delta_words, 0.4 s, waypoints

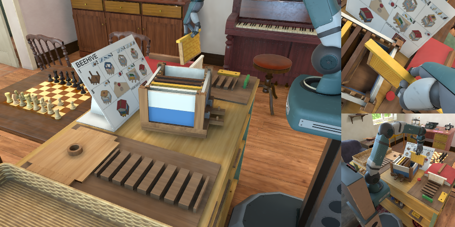R 126 301 1092, 51 80 -31, -69 60 41, 0, tips 24 76 98, 22 117 119, 5 40 64. Base. Camera 611, 0 53 85, 100 0 0

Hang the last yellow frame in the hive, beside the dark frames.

R left 15 up 1 near 33 cw 18t500505494i500496502m500500499 B500500500
